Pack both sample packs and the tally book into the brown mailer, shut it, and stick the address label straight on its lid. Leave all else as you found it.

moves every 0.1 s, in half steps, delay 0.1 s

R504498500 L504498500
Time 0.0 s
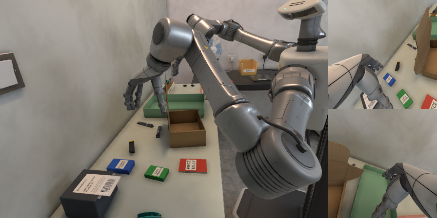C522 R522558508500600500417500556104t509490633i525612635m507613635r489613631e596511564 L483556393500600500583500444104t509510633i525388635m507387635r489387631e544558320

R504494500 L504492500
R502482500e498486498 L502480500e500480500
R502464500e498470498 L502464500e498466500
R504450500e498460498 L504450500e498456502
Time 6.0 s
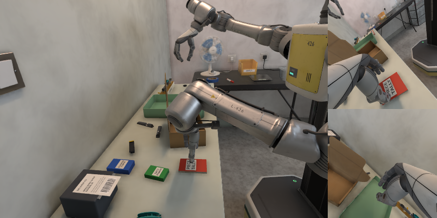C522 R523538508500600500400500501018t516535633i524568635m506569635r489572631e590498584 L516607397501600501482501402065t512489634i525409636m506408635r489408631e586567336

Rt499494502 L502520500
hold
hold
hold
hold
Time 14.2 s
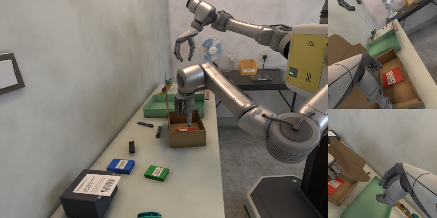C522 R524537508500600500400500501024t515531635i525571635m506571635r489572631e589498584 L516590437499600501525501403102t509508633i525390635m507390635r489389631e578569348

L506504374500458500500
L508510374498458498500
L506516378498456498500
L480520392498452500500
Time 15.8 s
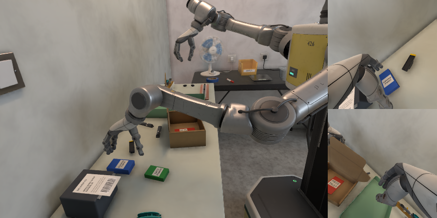C522 R523537508500600500400500501024t515531635i525571635m506571635r489572631e589498584 L453600401500600501596500473102t509508633i525390635m507390635r489389631e561559374

L488538505
L500522502
hold
hold
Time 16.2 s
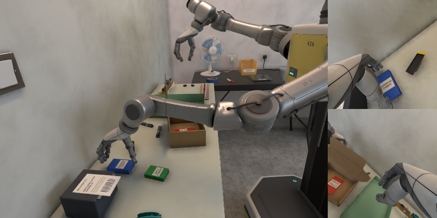C522 R523537508500600500400500501024t515531635i525571635m506571635r489572631e590498584 L449607402499600500597501476102t509508633i525390635m507390635r489389631e560560377

hold
L504498502
hold
hold
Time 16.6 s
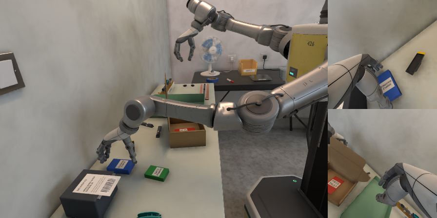C522 R523537508500600500400500501024t515531635i525571635m506571635r489572631e590498584 L449607402499600500597501476102t509508633i525390635m507390635r489389631e561561377

L506498500
hold
L504498500
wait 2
L504500498
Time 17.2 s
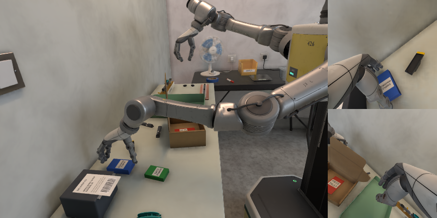C522 R523537508500600500400500501024t515531635i525571635m506571635r489572631e590498584 L449607402499600500597501476102t509508633i525390635m507390635r489389631e561561377

L504504498
L502508498
L502510498
L504510498
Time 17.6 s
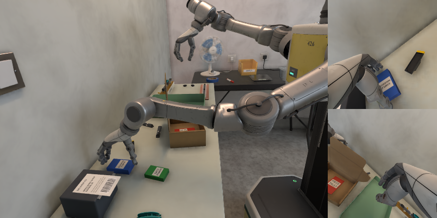C522 R523537508500600500400500501024t515531635i525571635m506571635r489572631e590498584 L449609402499600500597501476102t509508633i525390635m507390635r489389631e561561378

L504510498
L504508500
L504508500
L504510498
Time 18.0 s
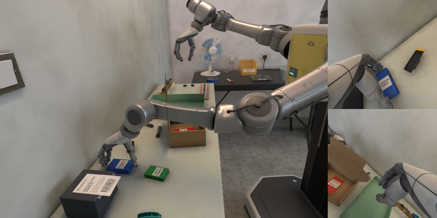C522 R523537508500600500400500501024t515531635i525571635m506571635r489572631e590498584 L449611402499600500597501476102t509508633i525390635m507390635r489389631e561562378

L504508498
L504504500
hold
hold
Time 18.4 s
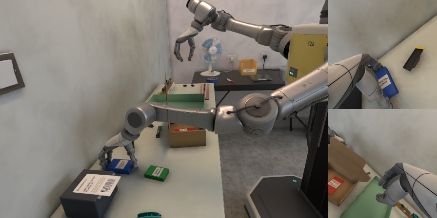C522 R523537508500600500400500501024t515531635i525571635m506571635r489572631e590498584 L449613402499600500597501476102t509508633i525390635m507390635r489389631e561563379

L504500500t500498500i500501500m500501500r500501500
Lt501494500i500505500m500505500r500505500
L504500498
Lt501495500i500504500m500505500r500505500
Lt501494500i500504500m500505500r500505500
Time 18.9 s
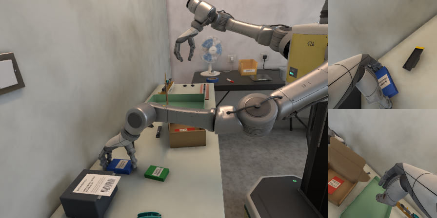C522 R523537508500600500400500501024t515531635i525571635m506571635r489572631e590498584 L449613402499600500597501476091t510502633i525395636m507394635r489394631e561563379

L504498500t501494500i500504500m500505500r500505500
Lt501494500i500504500m500505500r500505500
Lt500496501i500501500m500501500r500505500
Lt500491501i500502500m500501500r500501500
Lt501486501i500505501m500502500r500501500
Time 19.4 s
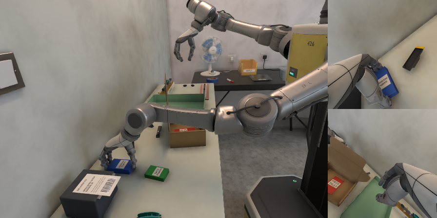C522 R523537508500600500400500501024t515531635i525571635m506571635r489572631e590498584 L449613402499600500597501476084t511498634i525398635m507398635r489398631e561563379

Lt501485500m500503500r500502500
Lt500486500i500506501m500504500
L504494500t500487500
L504478498t500488500m500505500
L508462497500502500500t500488500
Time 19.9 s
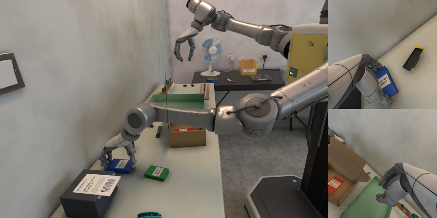C522 R523537508500600500400500501024t515531635i525571635m506571635r489572631e590498584 L449612402499600500597501476083t511497634i525398636m507398635r489398631e561563378

L523450494500508502500t500488500
L545450489500518500500t500487500
L578460482500532500500t500487501
L602468474502544500500t500487501e552520396
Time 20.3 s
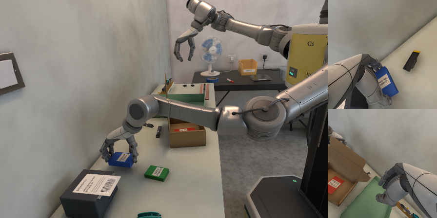C522 R523537508500600500400500501024t515531635i525571635m506571635r489572631e590498584 L455603401498600500594502467083t511497634i525398636m507398635r489398631e566565365

L617474469502550498500t500487500m500504500e561512392
L623472471500552498500t500487500
L626474478500550496500t500487500
L626470484502548496500t500487500
